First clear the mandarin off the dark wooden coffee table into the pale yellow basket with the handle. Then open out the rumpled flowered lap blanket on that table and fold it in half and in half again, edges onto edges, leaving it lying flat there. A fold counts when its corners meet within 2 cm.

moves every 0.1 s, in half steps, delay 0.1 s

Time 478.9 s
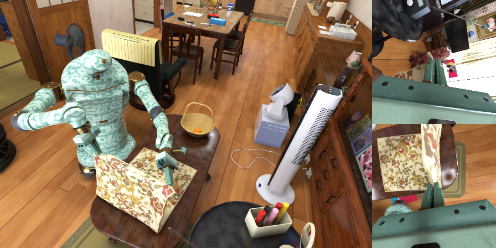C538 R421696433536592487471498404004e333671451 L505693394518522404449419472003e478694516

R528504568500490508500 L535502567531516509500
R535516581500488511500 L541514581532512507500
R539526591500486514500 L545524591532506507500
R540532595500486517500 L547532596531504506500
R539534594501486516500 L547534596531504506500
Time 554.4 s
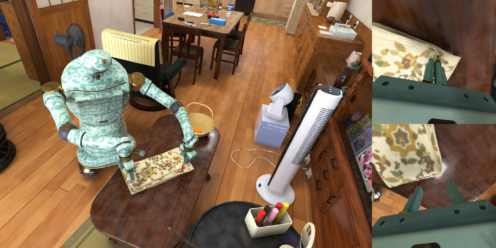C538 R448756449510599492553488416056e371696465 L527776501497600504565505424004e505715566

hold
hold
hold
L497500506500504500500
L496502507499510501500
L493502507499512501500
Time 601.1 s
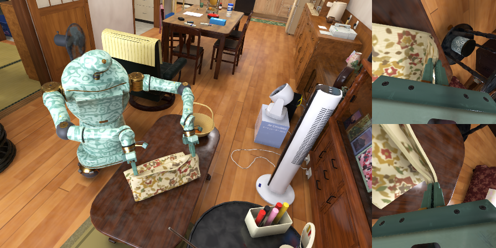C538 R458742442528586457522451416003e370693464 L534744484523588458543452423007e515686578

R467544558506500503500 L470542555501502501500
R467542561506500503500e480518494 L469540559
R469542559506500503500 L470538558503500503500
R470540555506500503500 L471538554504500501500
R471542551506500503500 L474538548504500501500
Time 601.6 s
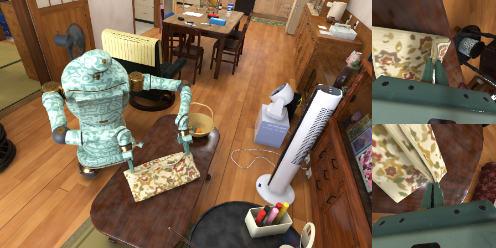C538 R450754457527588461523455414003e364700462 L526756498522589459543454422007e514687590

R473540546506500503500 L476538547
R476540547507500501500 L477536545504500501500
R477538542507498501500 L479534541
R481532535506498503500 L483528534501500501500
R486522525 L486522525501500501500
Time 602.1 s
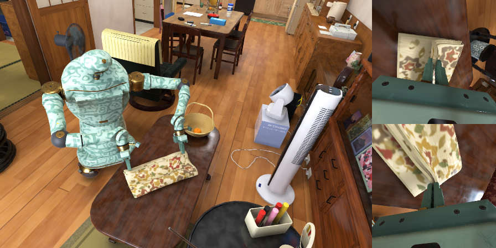C538 R442766470525591467525461411003e360707463 L520766510521590462543457421007e513688597

R491512514501500501500 L491512514
L497502506
hold
hold
hold
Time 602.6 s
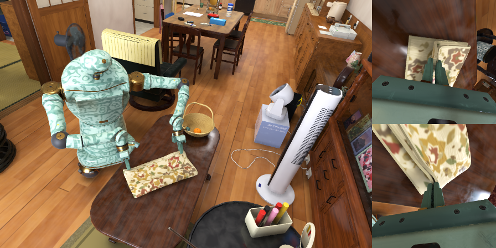C538 R441769473525592468525462411003e360709463 L518770514521590463544457421007e513688598

hold
hold
hold
R500500500
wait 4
R493502513 L493502510
R487508524 L487508518
R484512530 L484512524
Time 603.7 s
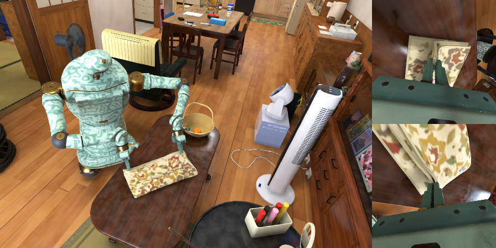C538 R440769474525592468525463411003e360709463 L517770514521590463544457421007e513688599

R486516531 L484516527
R490520524 L486518520
R493520516 L491520511501500501500
R496520507 L494518506
R497516503 L499514504
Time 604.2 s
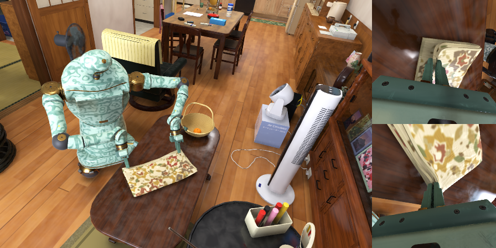C538 R437774481525592468525462411003e359713465 L514774519521590463544457421008e512688601

hold
hold
R500500500
hold
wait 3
R500496503 L500494503
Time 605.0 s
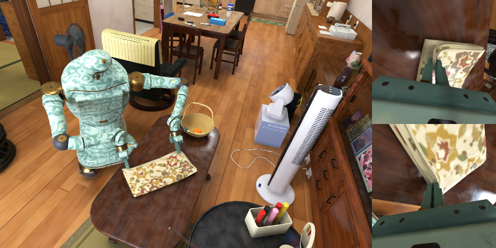C538 R437777481525592468525462411003e359714465 L514776520520591463544458421008e512689601

R501494501 L503488506
R501494501 L504488507
R501498501 L506494506
R501502501 L506504503
R500504500 L504510501
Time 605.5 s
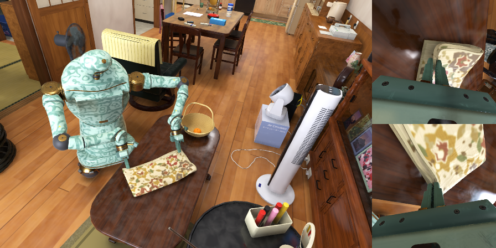C538 R437776481525592468525462411003e360713466 L515775521520591463544458421007e512688602

R500502500
hold
hold
hold
R500500500500500500540 L501500501500500500540
R500500500500500500540 L501500501500500500540
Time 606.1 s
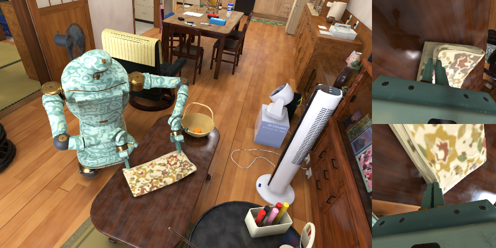C538 R437776481525592468525462411004e360714466 L515776521520591463544458421007e512688602

R500500500501500499533 L500500500501500499539
hold
R499498501500500500500
hold
hold
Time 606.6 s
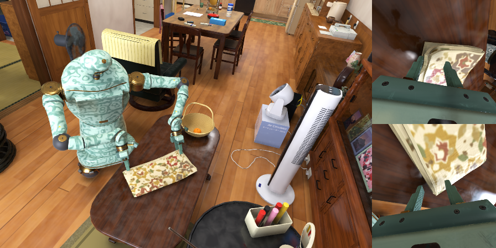C538 R437777481525592469525463411050e359714466 L515776521520591463544458420048e512688602

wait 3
R500486500 L499488501
R500474500 L499474501
R499458501e506472489 L501460501
R499448501 L501454501
R500448500 L500454500
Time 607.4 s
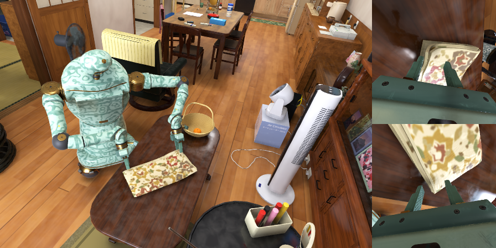C538 R437771481525592469525463411050e360711464 L515771521521591463544458420048e511687603

R500456500 L500462500
R500476500 L500480500
L500492500
hold
hold
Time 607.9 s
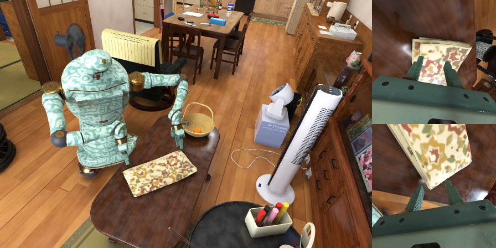C538 R437763481525592469525463411050e361705462 L515764521520591463544458420048e511684606

R499498501 L507500499503500509500
L517502497508502517500
L525502495514504523500
L530502493517504528500
L531500492517504531500
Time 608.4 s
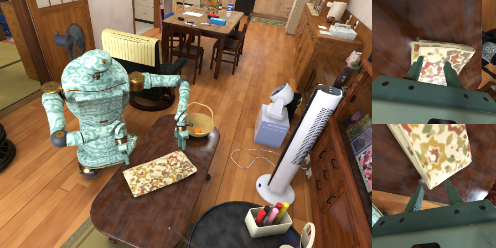C538 R437763481525592469525463411050e361705462 L520764520507595470547470417048e511685604

L531502492515504533500e512506449
L531502489515504533500
L533506490513504533500
L530518490504504533500
L534530489494502531500
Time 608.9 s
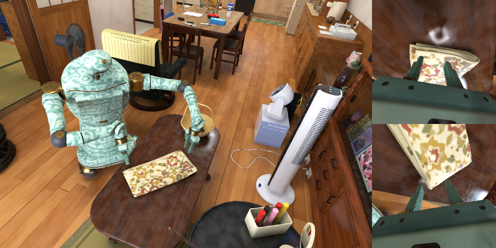C538 R437763481525592469525463411050e361705462 L529766517476595482549496413048e514688590

L534542489486498531500
L534546489483496528500
L531540489484498524500
L523530492487498518500e472560435
L511518497491498508500
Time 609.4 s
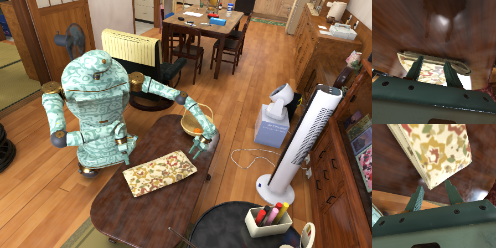C538 R437763481525592469525463411050e361705462 L537776514452583471549498413048e512700572

L503508503497498503500
hold
L501498501
L501496499503500497464
L501486487507500490500
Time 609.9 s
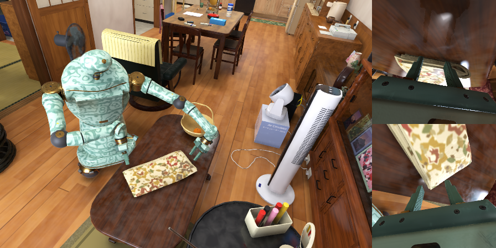C538 R437763481525592469525463411050e361705462 L538778514450581469550497413044e510705567

L502474470510500482500
L502464459514502475500
L502460453519502470500
L499468448519500468500
L496480448516500468500
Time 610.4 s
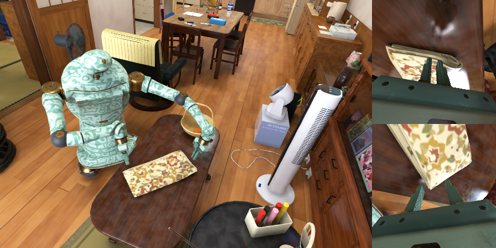C538 R437763481525592469525463411050e361705462 L539771504468593481549499413012e512698567

L492490446513500465500
L492496446510498465500
L492502452509498469500
L492508458507500473500
L495518469504500482500
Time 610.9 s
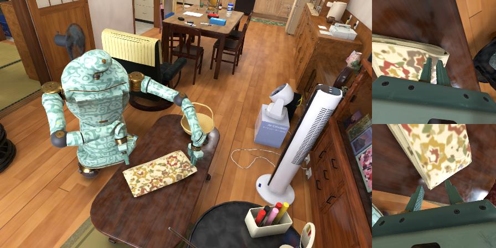C538 R437763481525592469525463411050e361705462 L537770490497600492549494413012e511694558

L496526484503500492500
L500526494
L500520497
L500516497
L501516499
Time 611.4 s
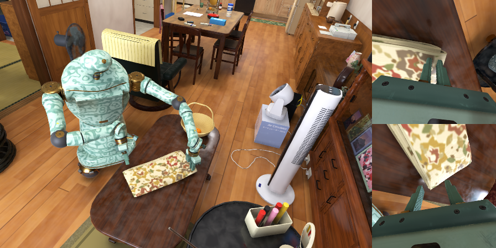C538 R437763481525592469525463411050e361705462 L537776486503600494548494413012e508697552

L501514499
L501510499
hold
hold
hold
L500486500
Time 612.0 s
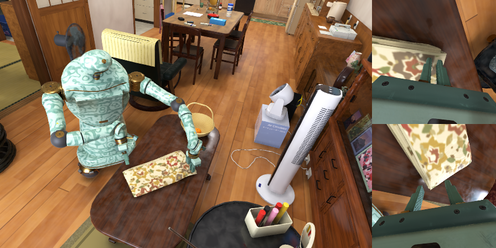C538 R437763481525592469525463411050e361705462 L537779486503600494548493413012e506699550

L500474503
L499466510
L497468523
L495478547504500501500
L492492569507500504500
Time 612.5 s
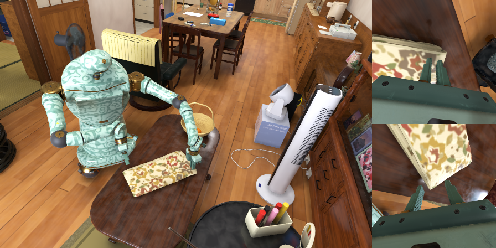C538 R437763481525592469525463411050e361705462 L537773488503600494548493413012e509695554

L492500575507500504500
L491508573506500503500
L493520552506500503500
L494532531
L497532514
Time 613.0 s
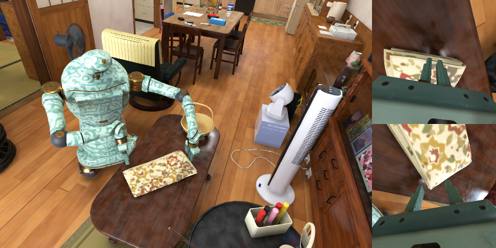C538 R437763481525592469525463411050e361705462 L534775505501600500548499412012e513694569

L499526507
L499518501
L497514500
hold
hold
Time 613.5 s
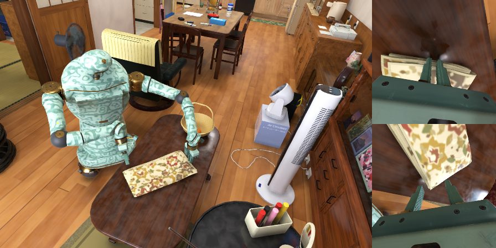C538 R437763481525592469525463411050e361705462 L534781507500600500548500412012e512697569

L499502501
hold
L499500501
L499490501
L501480501
L503486503
L504498504
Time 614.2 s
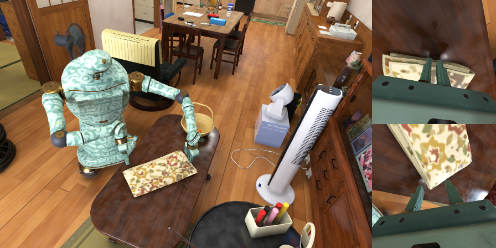C538 R437763481525592469525463411050e361705462 L534779507500600500548500412012e513696570

L503512503
L501520501
L500514500
hold
hold
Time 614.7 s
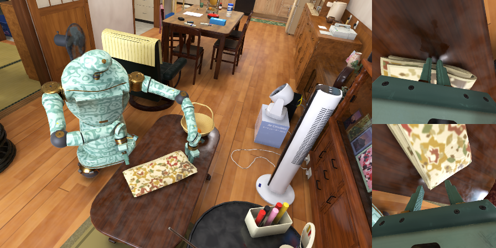C538 R437763481525592469525463411050e361705462 L535782508500600500548500412012e512697569

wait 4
L500500497
L503500494
L506500492
L506500492
L506500492
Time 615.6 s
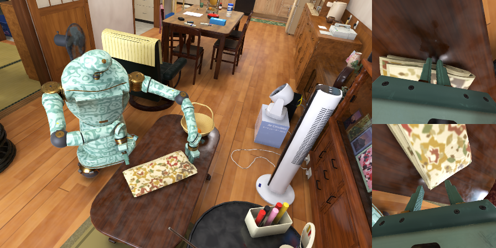C538 R437763481525592469525463411050e361705462 L535782507500600500548500412012e512697568

L504500493
L503500494
hold
L500500500
hold
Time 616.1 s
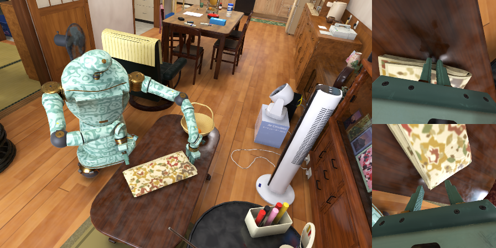C538 R437763481525592469525463411050e361705462 L536782505500600500548500412012e512698566

hold
L500496500
L500488500
L500478500
L499470501
L499466501
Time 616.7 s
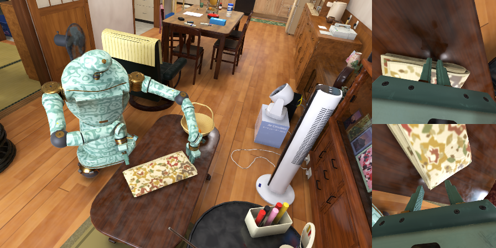C538 R437763481525592469525463411050e361705462 L536779505500600500548500412012e512697567

L497470503
L500482503
L500492500
hold
hold
L487488510
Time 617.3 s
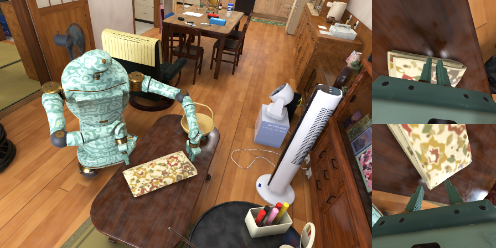C538 R437763481525592469525463411050e361705462 L536774505500600500548500412012e513694569

L473480518e507480527
L462472527499500499500
L452470531497500500500
L445472532496500499500
L440478534494500497500
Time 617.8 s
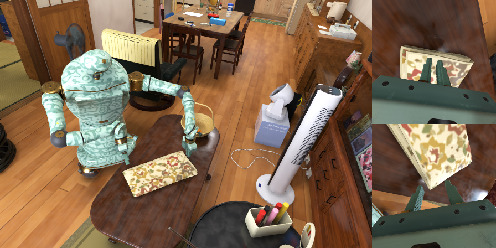C538 R437763481525592469525463411050e360705462 L528769510501600499548499412012e514690577

L439484532492500497500
L439488529492500497500
L448490524493500499500
L462494518494500497500
L479496510
